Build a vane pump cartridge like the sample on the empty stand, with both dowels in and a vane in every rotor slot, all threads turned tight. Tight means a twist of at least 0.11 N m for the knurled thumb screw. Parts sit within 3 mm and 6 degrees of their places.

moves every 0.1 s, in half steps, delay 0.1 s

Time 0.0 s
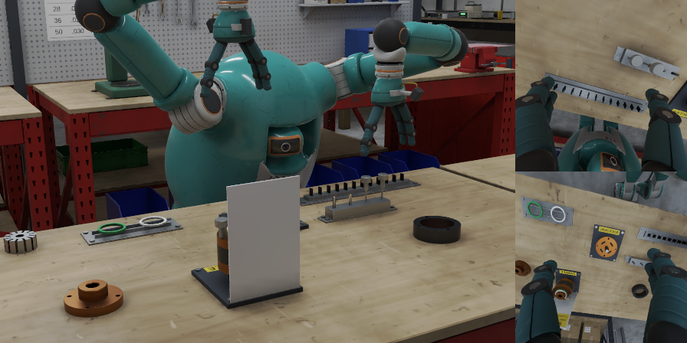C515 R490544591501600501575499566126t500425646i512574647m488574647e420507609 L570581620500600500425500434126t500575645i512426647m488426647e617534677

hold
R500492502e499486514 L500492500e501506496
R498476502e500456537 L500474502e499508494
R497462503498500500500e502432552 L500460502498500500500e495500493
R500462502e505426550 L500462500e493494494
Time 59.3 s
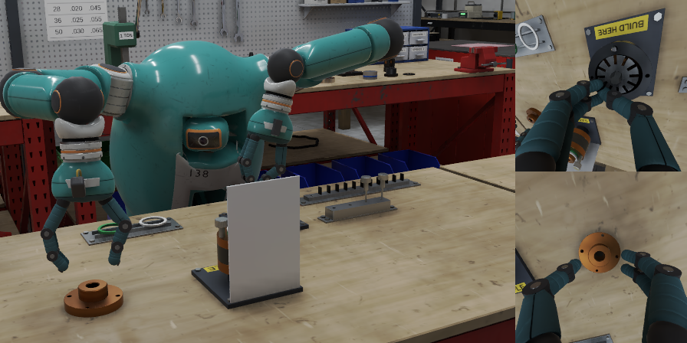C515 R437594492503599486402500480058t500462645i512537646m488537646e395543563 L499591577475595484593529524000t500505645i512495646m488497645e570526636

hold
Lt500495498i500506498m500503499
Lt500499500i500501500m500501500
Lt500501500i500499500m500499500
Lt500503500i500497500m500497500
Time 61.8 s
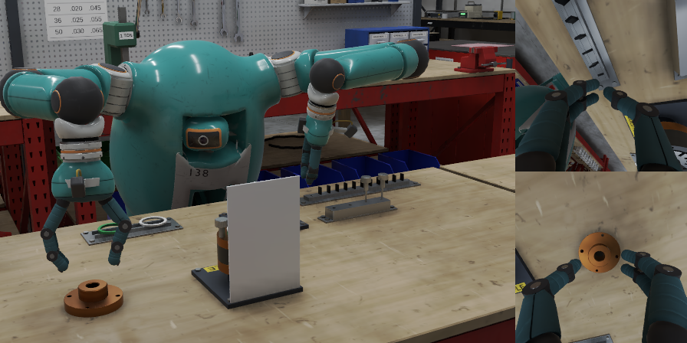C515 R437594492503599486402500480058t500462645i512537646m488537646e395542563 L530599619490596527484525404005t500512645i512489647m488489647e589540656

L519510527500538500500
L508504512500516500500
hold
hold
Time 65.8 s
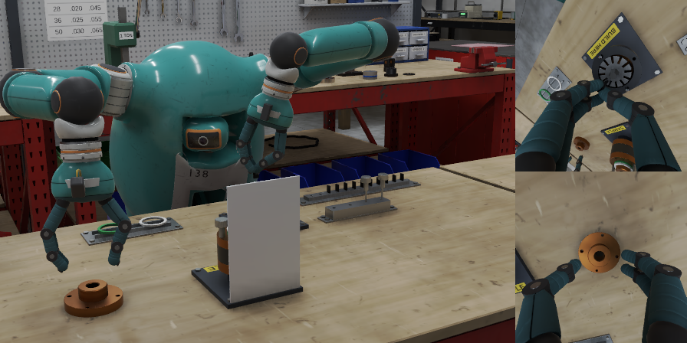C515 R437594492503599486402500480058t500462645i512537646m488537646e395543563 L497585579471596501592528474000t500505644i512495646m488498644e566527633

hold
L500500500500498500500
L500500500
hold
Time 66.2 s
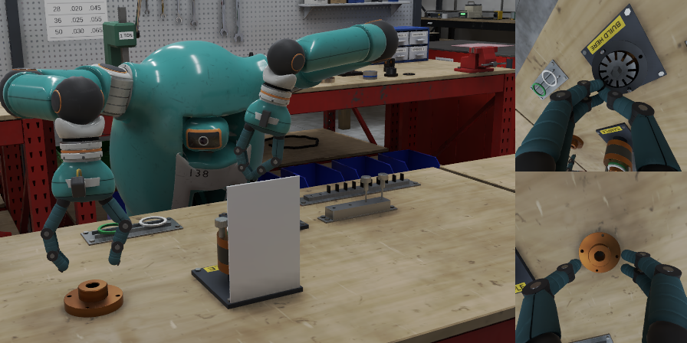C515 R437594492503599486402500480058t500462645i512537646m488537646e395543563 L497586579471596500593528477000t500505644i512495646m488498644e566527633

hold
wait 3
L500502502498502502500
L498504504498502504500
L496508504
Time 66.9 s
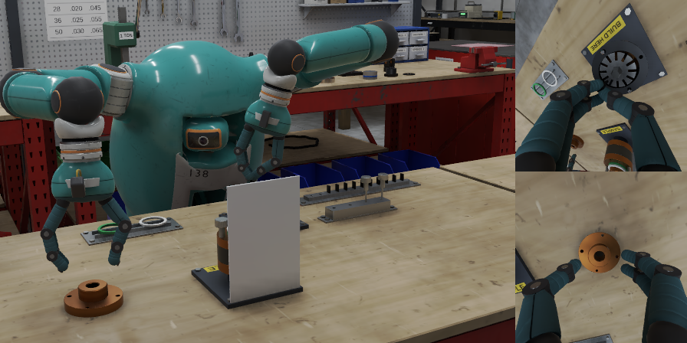C515 R437594492503599486402500480058t500462645i512537646m488537646e395543563 L497586579470595499592529476000t500505644i512495646m488498644e567528633

L496508502500500502500
L498508500
L500508500
L502508500
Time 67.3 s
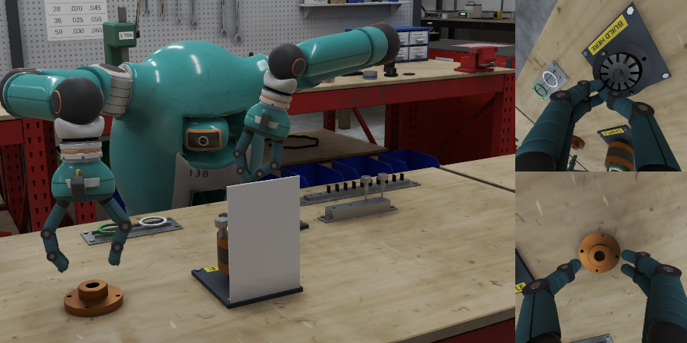C515 R437594492503599486402500480058t500462645i512537646m488537646e395543563 L496588580469595499592530476000t500505644i512495646m488498644e567529633

L500508500
L500508500
L500508500
L500506500
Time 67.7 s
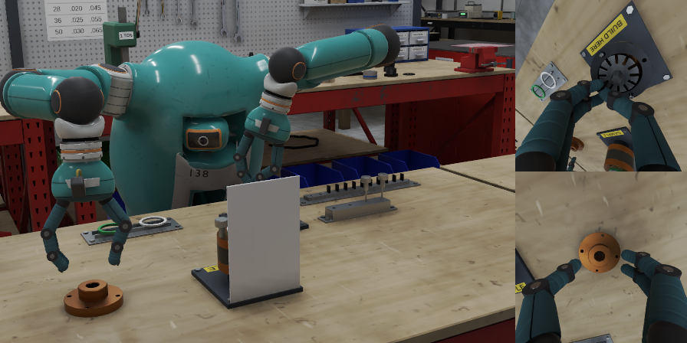C515 R437594492503599486402500480058t500462645i512537646m488537646e395543563 L497590580469595499592530476000t500505644i512495646m488498644e567530633

L500506500
L500506500
hold
hold
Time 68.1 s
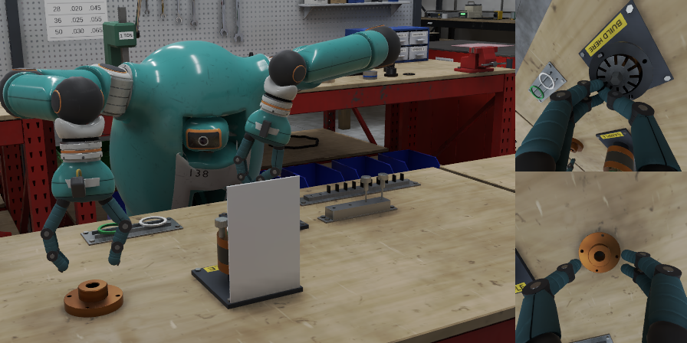C515 R437594492503599486402500480058t500462645i512537646m488537646e395543563 L497591580469595499592530476000t500505644i512495646m488498644e568530633

hold
Lt500496498i500506498m500503499
Lt500499500i500501500m500501500
Lt500501500i500499500m500499500
Lt500503500i500497500m500497500
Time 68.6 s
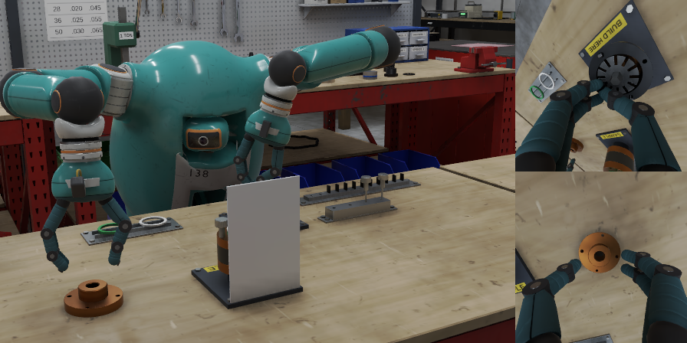C515 R437594492503599486402500480058t500462645i512537646m488537646e395543563 L497591580469595499592530476000t500506645i512494647m488497645e568530633

Li500497499m500497499
Lt500502500m500497500
hold
Lt500501500i500498500m500498501
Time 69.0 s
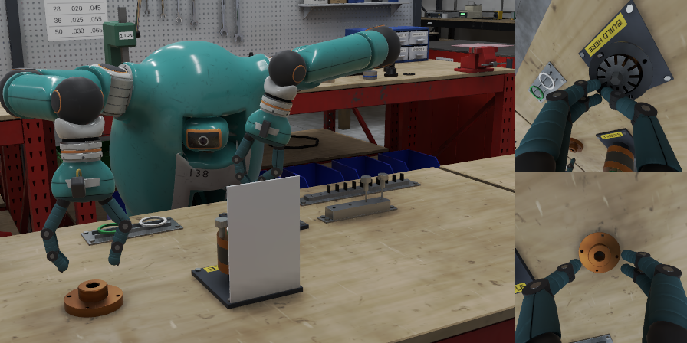C515 R437594492503599486402500480058t500462645i512537646m488537646e395543563 L497591580469595499592530476000t500509644i512491646m488494645e568530633

L504490504500504500500t500502500m500497501
L508470508500510500500t500502501
L527470529498530500500t500502501m500497501
L554490559498562498500
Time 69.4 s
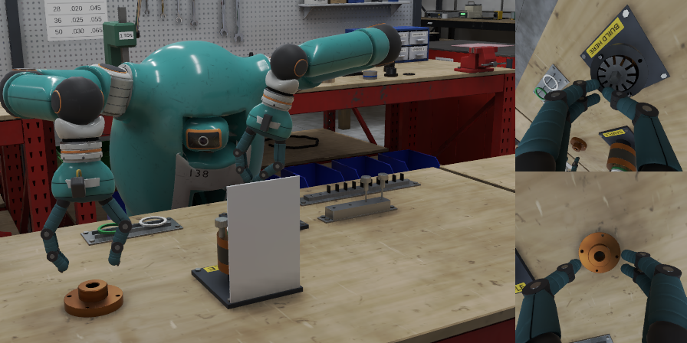C515 R437594492503599486402500480058t500462645i512537646m488537646e395543563 L499586582469595502589530466004t500511645i512490646m488491646e570529635

L574512582496584498500m500498501
L580522588496592500500t500501500
L583530590498596500500
L583534592498596500500
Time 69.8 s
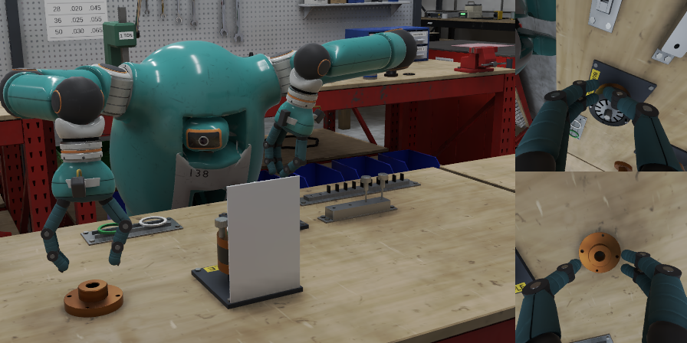C515 R437594492503599486402500480058t500462645i512537646m488537646e395543563 L516590601476596517549527417005t500512645i512490646m488489646e581534646

L581534590496594502500
L581536590496594502500e542516563
L570534582498586502500e534508559
L554526565500568502500
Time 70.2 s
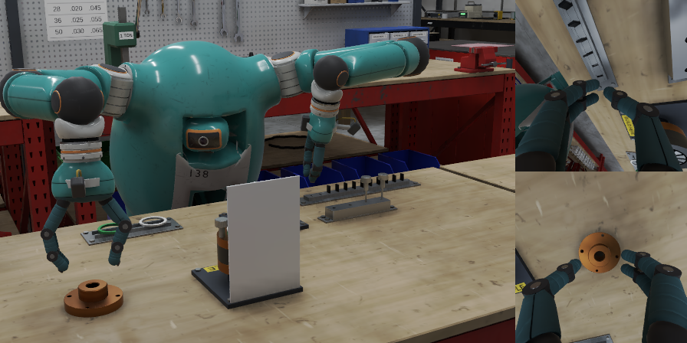C515 R437594492503599486402500480058t500462645i512537646m488537646e395543563 L533598620490596526486524404006t500512645i512490646m488489646e591538659

L535516539500544502500
L516508518502520500500
hold
hold
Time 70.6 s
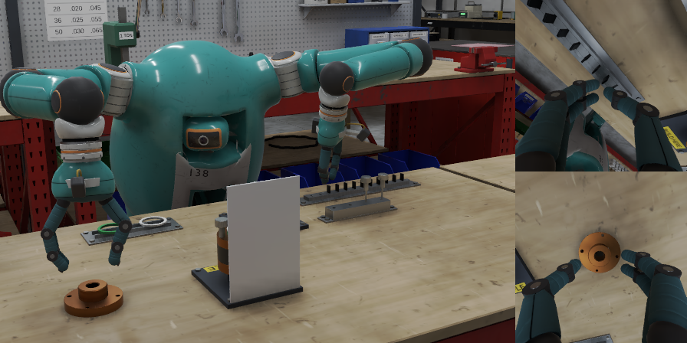C515 R437594492503599486402500480058t500462645i512537646m488537646e395542563 L538600625494596528467524409006t500512645i512490646m488489646e593539663

hold
hold
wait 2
L500514500
L500526500
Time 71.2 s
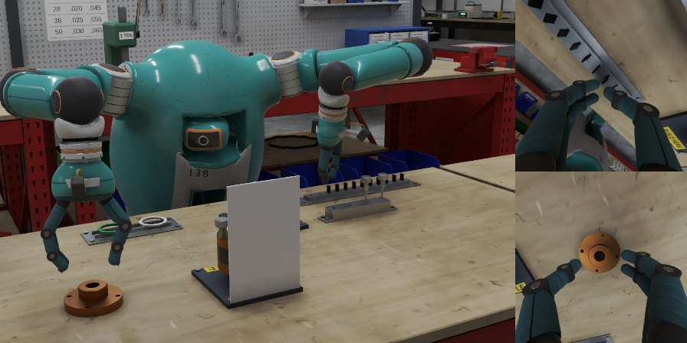C515 R437594492503599486402500480058t500462645i512537646m488537646e395542563 L538601625495596528467525409006t500512645i512490646m488489646e593539663

L500528500
L500520500498500500500
L500512500
L500504500
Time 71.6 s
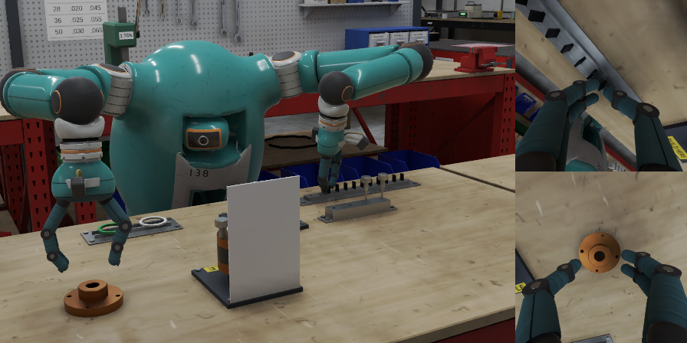C515 R437594492503599486402500480058t500462645i512537646m488537646e395542563 L538605625495596527467524409006t500512645i512490646m488489646e593542663

hold
Lt500496500i500503500m500504500
Li500504500m500505500
Lt500496500i500504500m500505500
Lt500496500i500504500m500504500
Lt500497499i500502499m500503499
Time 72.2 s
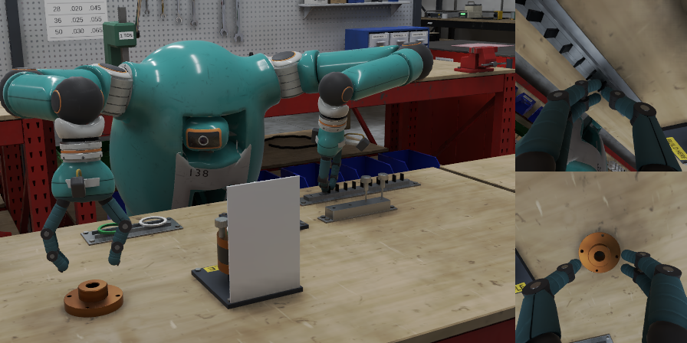C515 R437594492503599486402500480058t500462645i512537646m488537646e395542563 L538605625495596527467524409000t500508645i512493646m488494647e593542663

Lt500493496i500506497m500505497
Lt500489494i500509496m500508496
Li500509496
hold
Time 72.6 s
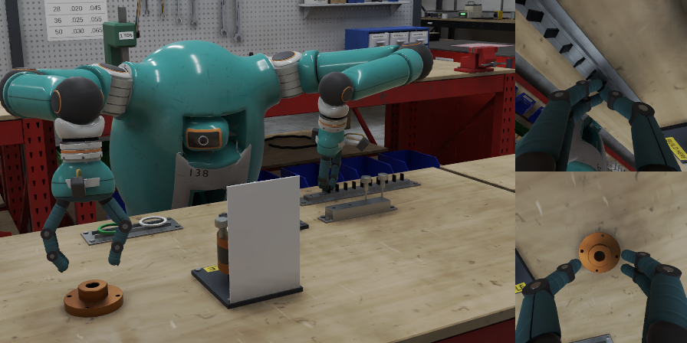C515 R437594492503599486402500480058t500462645i512537646m488537646e395542563 L538605625495596527467524409000t500505644i512494646m488497645e593542663

L500496500
L500480500
L496458496500496500500i500509496
L479438479500484500500
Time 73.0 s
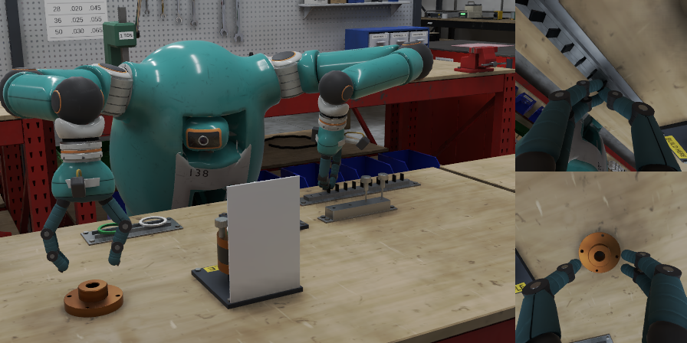C515 R437594492503599486402500480058t500462645i512537646m488537646e395542563 L538603625495596527467524409000t500505644i512494646m488498645e593540663

L461428459502470498500
L442432440502456498500
L430446426502446496500e456468435
L424460420504442496500t500491496e448470431
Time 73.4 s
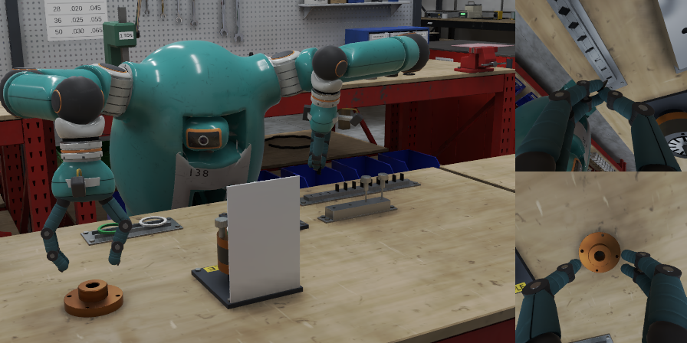C515 R437594492503599486402500480058t500462645i512537646m488537646e395542563 L528588615489596526492525403000t500505644i512494646m488498645e585533652

L420468418504440498500
L418476416502436498500m500506497
L418484416502436498500
L418492418502438498500
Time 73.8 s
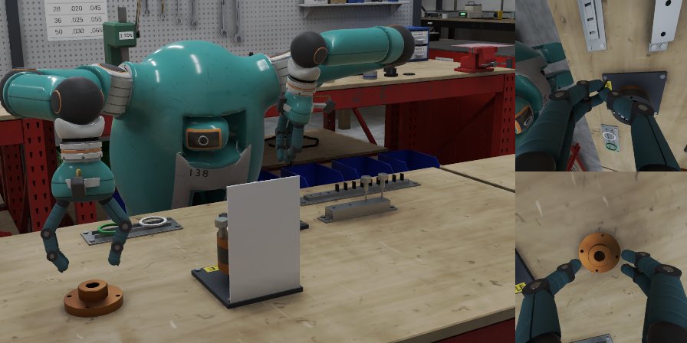C515 R437594492503599486402500480058t500462645i512537646m488537646e395542563 L511582597480596522536528411000t500505644i512494646m488498645e572529637

L424502422502440498500
L444518442502456500500
L469532467500474500500
L490526486
